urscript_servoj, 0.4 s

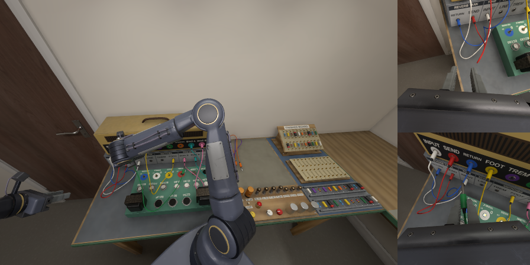R joints 2 40 42 100 -83 61 84, 555 -61 236, 57 -8 -82, -13 -99 0, 12. L joints 54 64 85 87 -66 64 -26, 588 222 204, 35 -48 -80, -80 -59 0, 28. Torso joints 558. Base. Head -40 41. Camera 38 -53 760, 58 -49 -66, -64 -77 0
servoj([0.0435, 0.7040, 0.7407, 1.7446, -1.4519, 1.0601, 1.4632]) # right
rq_move(227) # right
servoj([0.9437, 1.1188, 1.4896, 1.5118, -1.1480, 1.1153, -0.4549]) # left
rq_move(191) # left
set_torso([0.558])
set_base([0.000, 0.000, 0.0000])
set_head([-0.6979, 0.7154])

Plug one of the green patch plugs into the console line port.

servoj([-0.0185, 0.9178, 0.5923, 1.6335, -1.5977, 1.1310, 1.7825]) # right
rq_move(254) # right
set_base([0.000, 0.000, 0.0001])
